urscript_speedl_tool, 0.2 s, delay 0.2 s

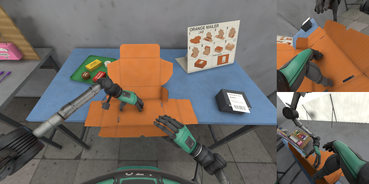R 97 493 192, -68 43 59, -38 -90 21, 96, tips 16 -12 123, 21 101 125, 4 101 125, -13 101 122, -27 99 105. L -42 561 335, 1 100 0, -100 1 0, 91, tips 16 7 124, 21 -99 126, 5 -99 124, -12 -101 122, -28 -100 105. Base. Head 0 48. Camera 577, 0 77 63, 100 0 0

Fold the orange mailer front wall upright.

speedl(in_tool([-0.089, 0.066, 0.050, 0.49, 0.78, -0.33]), a=5) # right
rq_move(43) # right
set_thumb([-0.003, 0.007, 0.002]) # right
set_index([0.000, 0.000, 0.000]) # right
set_middle([0.000, 0.000, 0.000]) # right
set_ring([0.000, 0.000, 0.000]) # right
set_little([0.000, 0.000, 0.000]) # right
speedl(in_tool([0.000, 0.000, 0.000, 0.00, 0.00, 0.00]), a=5) # left
rq_move(18) # left
set_thumb([0.000, 0.005, 0.003]) # left
set_index([-0.001, -0.005, -0.001]) # left
set_middle([0.000, 0.000, 0.000]) # left
set_ring([0.000, 0.000, 0.000]) # left
set_little([0.000, 0.000, 0.000]) # left
set_base([0.000, 0.000, 0.00])
set_head([0.00, 0.00])
